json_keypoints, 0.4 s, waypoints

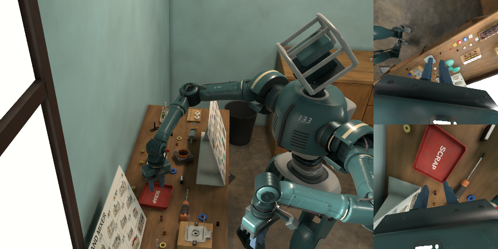R 527 -283 119, 0 -2 -100, -100 1 0, 36. L 500 296 371, 0 -1 -100, 98 18 0, 16. Base. Camera 1063 822 1275, -43 -70 -56, -86 51 2
{"right": {"points": [527.4, -281.3, 238.8, 555.2, -283.5, 118.7, 498.8, -283.1, 118.9]}, "left": {"points": [499.8, 297.2, 490.5, 517.7, 299.8, 370.6, 482.1, 293.2, 370.5]}, "base": [0.0, 0.0, 0.000]}

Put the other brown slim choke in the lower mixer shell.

{"right": {"points": [546.9, -218.1, 207.3, 566.5, -209.8, 87.1, 526.6, -229.2, 87.4]}, "left": {"points": [499.7, 297.0, 490.7, 517.6, 299.7, 370.7, 482.1, 292.7, 370.7]}, "base": [0.3, -0.4, 0.000]}
